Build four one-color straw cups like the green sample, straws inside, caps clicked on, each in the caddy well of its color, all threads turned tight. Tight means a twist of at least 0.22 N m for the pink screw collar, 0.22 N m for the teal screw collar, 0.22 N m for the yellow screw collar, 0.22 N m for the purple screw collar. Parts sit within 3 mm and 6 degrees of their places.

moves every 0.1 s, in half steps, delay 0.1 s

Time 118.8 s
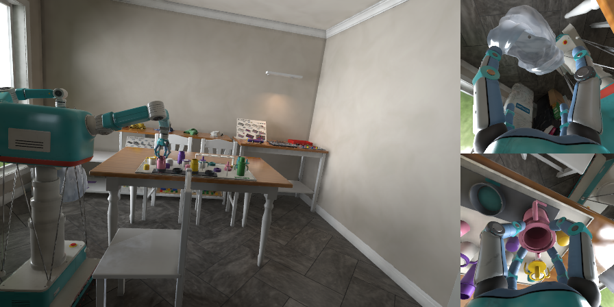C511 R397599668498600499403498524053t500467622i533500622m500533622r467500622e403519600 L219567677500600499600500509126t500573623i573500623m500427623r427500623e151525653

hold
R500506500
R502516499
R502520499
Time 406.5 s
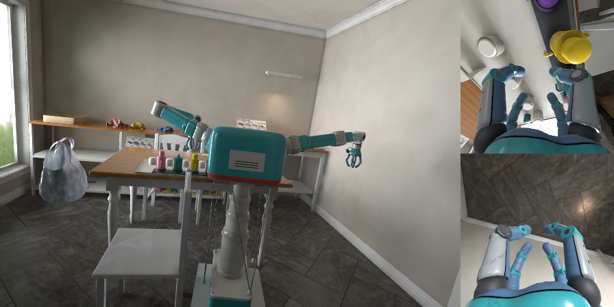C511 R735580680500600499532501595031t500478623i522500623m500522623r478500623e678531636 L443585695500600500559500419055t500534623i534500623m500466623r466500623e396519640

L394516541500426500500
L393518540501426502500
L393518540501426502500
L394516541502424499500e504504516
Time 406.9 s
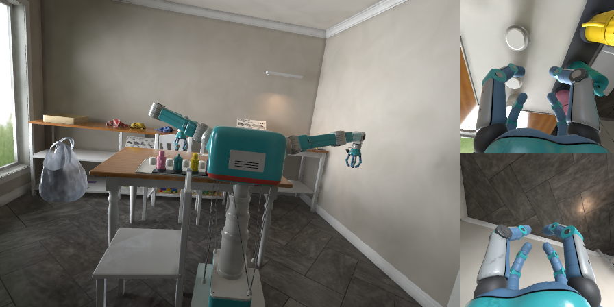C511 R735580680500600500532501595031t500478623i522500623m500522623r478500623e678531636 L419589704500600500594500465055t500534623i534500623m500466623r466500623e394522638

L392516542502424499500
L393514544501426502500
L394518541501426502500
L396518541501426502500
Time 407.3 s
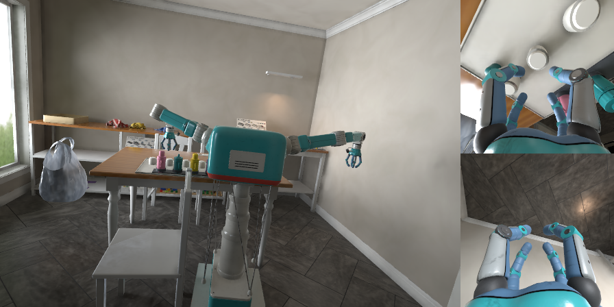C511 R735580680500600500532501595031t500478623i522500623m500522623r478500623e678531636 L395594714501600500598499522055t500534623i534500623m500466623r466500623e395524643

L404516535501434502500
L414516532501442502500
L428524526501450502500
L448542520501464502500
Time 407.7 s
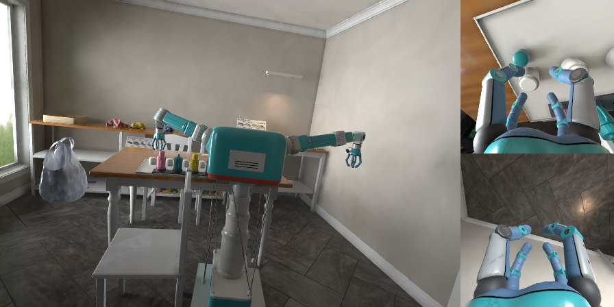C511 R735580680500600500532501595031t500478623i522500623m500522623r478500623e678531636 L372599723500600500571500571055t500534623i534500623m500466623r466500623e401534659

L468548512503480501500
L484540504503492501500
L493522498
L499508498
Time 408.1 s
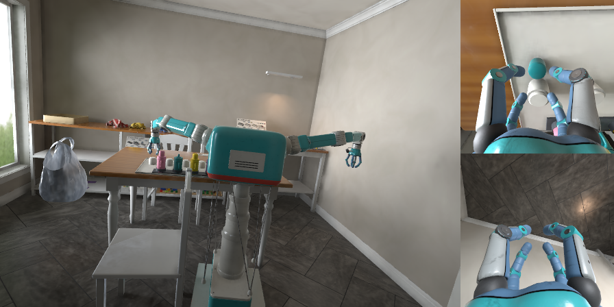C511 R735580680500600499532501595031t500478623i522500623m500522623r478500623e678531636 L367608726500600500561500580055t500534623i534500623m500466623r466500623e404542665

L502500499500500500500
L500496500
hold
hold
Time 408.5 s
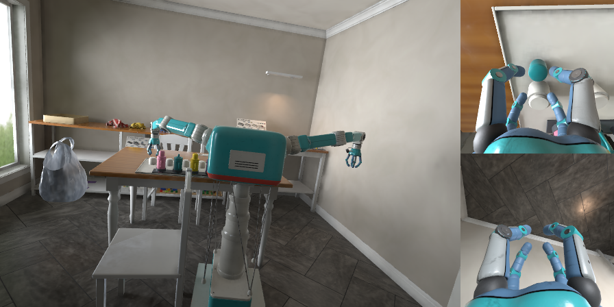C511 R735580680500600499532501595031t500478623i522500623m500522623r478500623e678531636 L367609726500600500560500580055t500534623i534500623m500466623r466500623e405543665

hold
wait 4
L499496496
hold
hold
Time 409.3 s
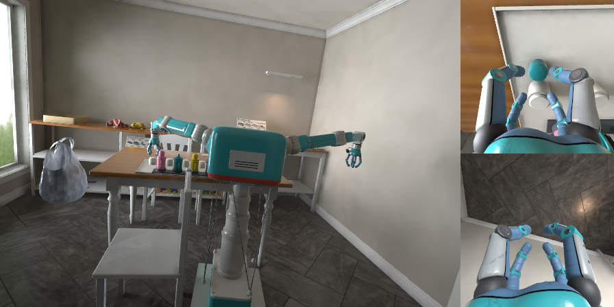C511 R735580680500600499532501595031t500478623i522500623m500522623r478500623e678531636 L366609726500600500560500580055t500534623i534500623m500466623r466500623e405543665

L502498499
L502500499
L501510502
L501524504
L501534504
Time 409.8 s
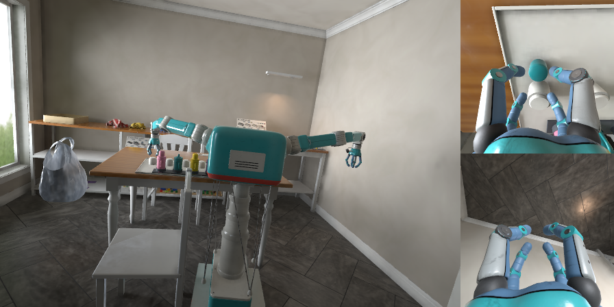C511 R735580680500600500532501595031t500478623i522500623m500522623r478500623e678531636 L367610726500600500561500580055t500534623i534500623m500466623r466500623e405544665

L501536502
L499530498
L501524497
L499514498
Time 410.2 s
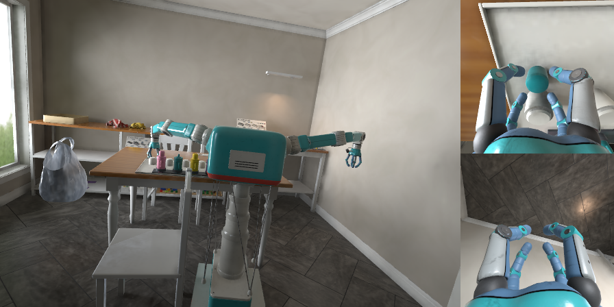C511 R735580680500600499532501595031t500478623i522500623m500522623r478500623e678531636 L367618726500600500561500580055t500534623i534500623m500466623r466500623e407549668

L500502500
hold
Lt500496500i497500500m500503500r504500500
Lt500495500i496500500m500504500r505500500
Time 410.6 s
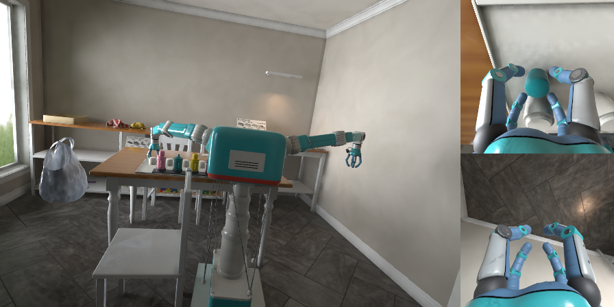C511 R735580680500600499532501595031t500478623i522500623m500522623r478500623e678531636 L367620726500600500560500580055t500534623i534500623m500466623r466500623e407551668

Lt500495500i496500500r505500500
Lt500495500i496500500m500504500r505500500
Lt500495500i496500500m500504500r505500500
Lt500495500i496500500m500504500r505500500
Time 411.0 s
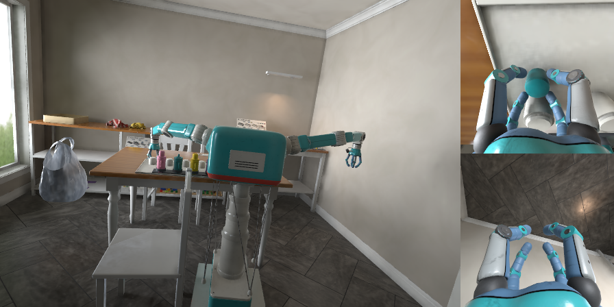C511 R735580680500600499532501595031t500478623i522500623m500522623r478500623e678531636 L367620726500600500561500580045t500528623i530500623m500470623r471500623e407551668

Lt500495500i496500500m500504500r505500500
Lt500495500i496500500m500504500r505500500
Lt500495500i496500500m500504500r505500500
Lt500500499i498500500m500499500r501500499
Lt500488494i484500493m500516493r517500492
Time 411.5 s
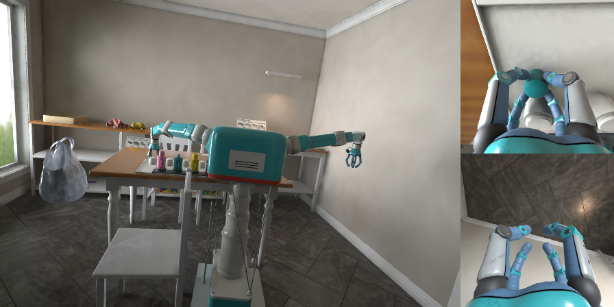C511 R735580680500600499532501595031t500478623i522500623m500522623r478500623e678531636 L367620726500600500561500580036t500522624i526500623m500473623r476500624e407551668

Lt500477487i469500482m500532482r532500480
Lt500468479i459500469m500543469r542500467
Lt500470480m500541470
Lm500541470r540500469
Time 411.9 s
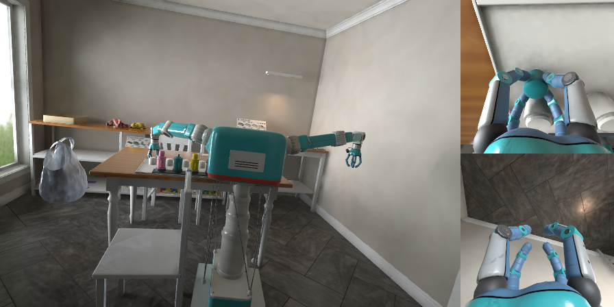C511 R735580680500600499532501595031t500478623i522500623m500522623r478500623e678531636 L367620726500600500560500580031t500520622i523500622m500475622r479500622e407551668

hold
Li461500471
L499496498
L499482498
L501462497
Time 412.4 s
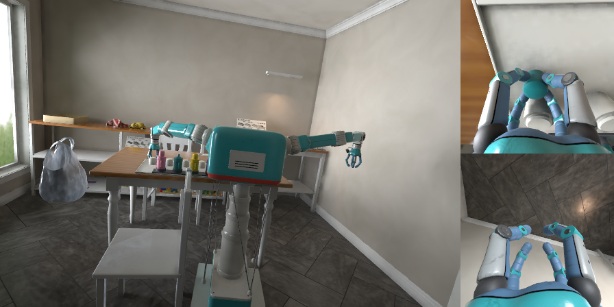C511 R735580680500600499532501595031t500478623i522500623m500522623r478500623e678531636 L367620726500600500561500580031t500519622i523500622m500475622r479500622e407551668

L508438493
L515422483499502498500
L531432469499506496500e467426444
L547452456500508496500e463430427
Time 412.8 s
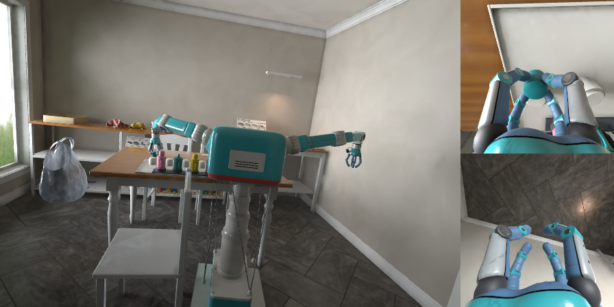C511 R735580680500600499532501595031t500478623i522500623m500522623r478500623e678531636 L369606724501600500562500579031t500519622i523500622m500475622r479500622e403540662

L558464445500508494500e466442419
L569466434499510492500
L578466429499512492500
L581466426499514492500
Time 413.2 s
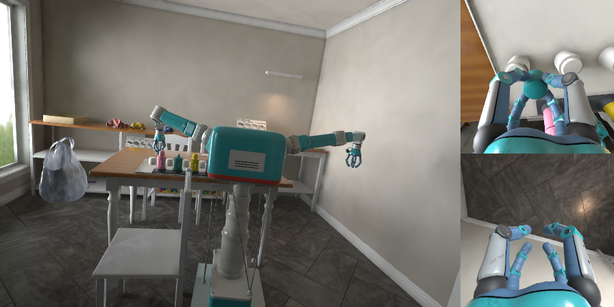C511 R735580680500600499532501595031t500478623i522500623m500522623r478500623e678531636 L383598711505600500567497574031t500519622i523500622m500475622r479500622e395527645

L581466426499514492500t500472481i461499471m500542469r540499469
L581466426498512490500i461499471r540499469
L581466428498512490500i461499471r540499469
L581466426499514492500i461499471r540499469
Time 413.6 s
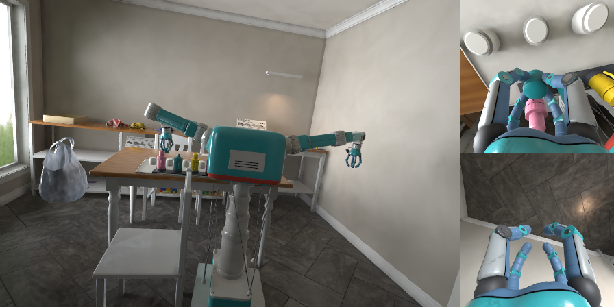C511 R735580680500600499532501595031t500478623i522500623m500522623r478500623e678531636 L400591695511599499573493568031t500519622i523500622m500475622r479500622e391523626

L579466426499512492500i461498471r540498469
L578466429499512492500i461498471r540498469
L573474433499512492500i461498471r540498469
L560492444499510492500i461498471r540498469
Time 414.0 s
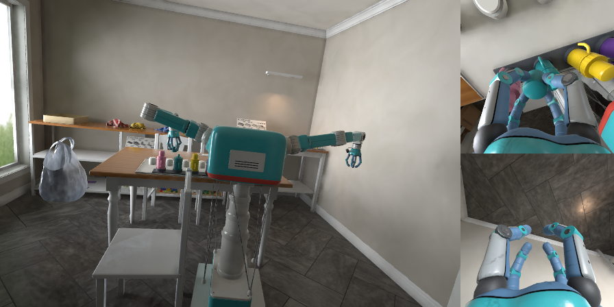C511 R735580680500600499532501595031t500478623i522500623m500522623r478500623e678531636 L417584679515599497579489560031t500519622i523500622m500475622r479500622e390523612

L544508459500506494500i461498471r540498469
L524518478500504496500i461498471r540498469
L509518490i461498471r540498469e499508496
L501510497i461498470r540498469
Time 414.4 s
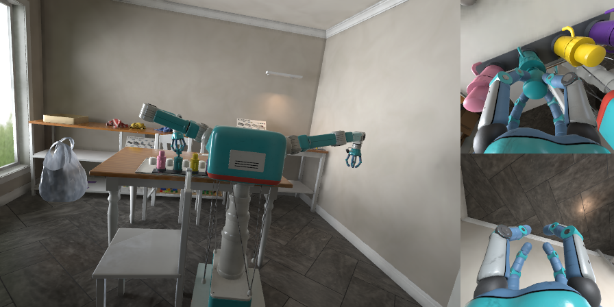C511 R735580680500600499532501595031t500478623i522500623m500522623r478500623e678531636 L425587671519598497581486557031t500519622i523500622m500475622r479500622e391523605

L500502500i461498470r540498469
Li461498470r540498469
Li461498471r540498469
Li461498471r540498469
Li461497471r540498469
Li461497471r540497469
Li461497471r540497469
Li461497471r540497469
Li461497471r540497469
Li461497471r540497469
L496502500i461497471r540497469
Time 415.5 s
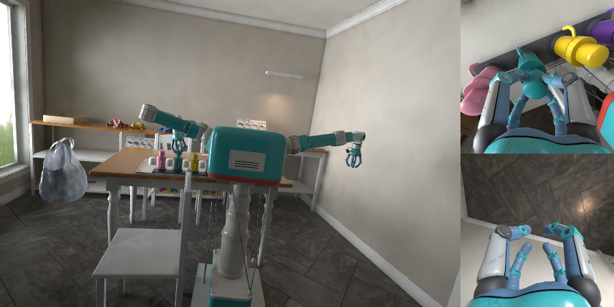C511 R735580680500600499532501595031t500478623i522500623m500522623r478500623e678531636 L426588671519598497581486557031t500519622i523500622m500475622r479500622e391524606

L491506499i461497471r540497469
L494508500i461497471r540497469
L496508500i461497471r540497469
L497508499t500473482i461497471r540497469
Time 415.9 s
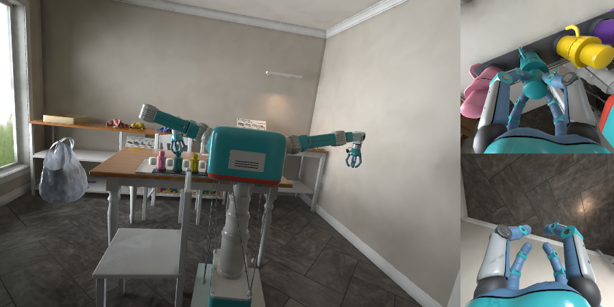C511 R735580680500600500532501595031t500478623i522500623m500522623r478500623e678531636 L424589672519598497581486557031t500519622i523500622m500475622r479500622e391524606

L500506500i461497471r540497469
L506502498i461497471r540497469
L507500497501500504500i461497471m500542468r540497469
L508500499503500514500i461497471r540497469
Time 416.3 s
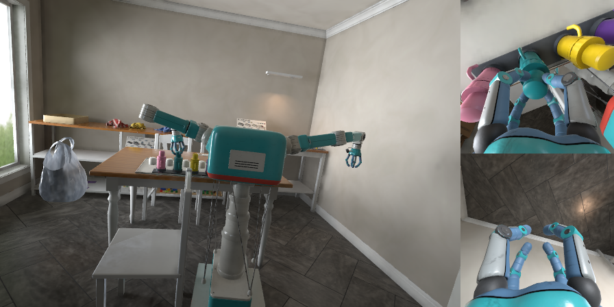C511 R735580680500600499532501595031t500478623i522500623m500522623r478500623e678531636 L425591671519598497581486557031t500519622i523500622m500475622r479500622e391524606

L508500499504500520500i461497471r540497469
L506500498502500523500i461497471m500542469r540497469
L506502498504500520500i461497471r540497469
L504510499502500512500i461497470m500542468r540497469
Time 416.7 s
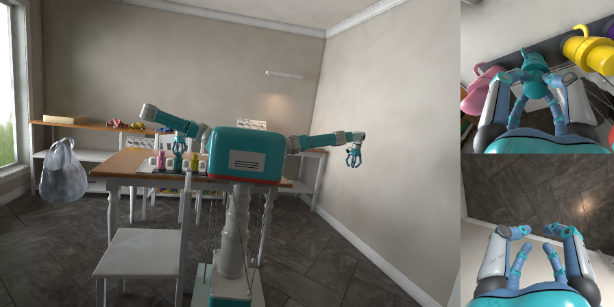C511 R735580680500600499532501595031t500478623i522500623m500522623r478500623e678531636 L426592671504600499583497556031t500519622i523500622m500475622r479500622e390523608

L499516498i461497470r540497469
L499522498i461497471m500541469r540497469
L497526499498500501500t500472480m500541471
hold
